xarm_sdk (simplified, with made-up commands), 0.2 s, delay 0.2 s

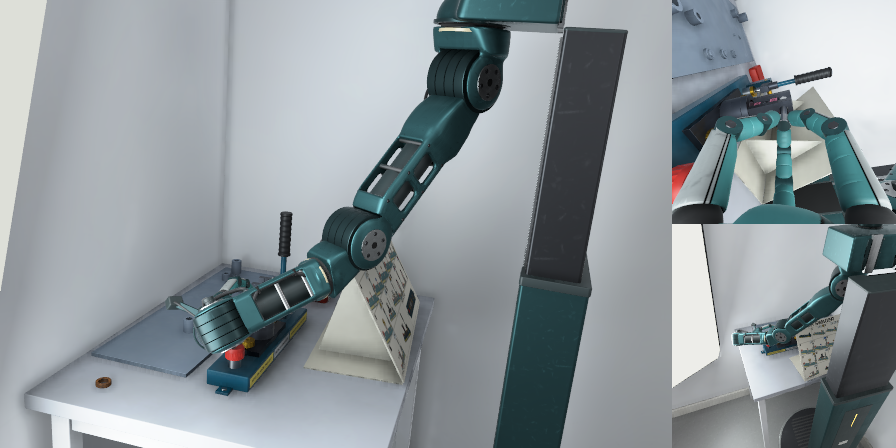R 395 169 138, 9 -100 0, -69 -6 72, 11, tips 0 -14 151, 12 7 152, -12 7 152. Base. Camera -79 1113 563, 31 -92 -25, -94 -34 8
arm.set_servo_cartesian([394.9, 168.5, 138.1, 89.8, -43.7, 5.4])
arm.set_gripper_position(64)
arm.move_thumb(0.0, -14.2, 151.4)
arm.move_index(12.0, 6.9, 152.0)
arm.move_middle(-11.6, 6.7, 151.8)
base.move(0.0, 0.0, 0.0)

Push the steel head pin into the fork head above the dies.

arm.set_servo_cartesian([397.2, 143.7, 138.0, 89.0, -43.8, 5.9])
arm.set_gripper_position(103)
arm.move_thumb(0.0, 9.5, 136.6)
arm.move_index(-18.6, -10.9, 127.0)
arm.move_middle(18.4, -10.3, 127.8)
base.move(0.1, 0.0, 0.0)
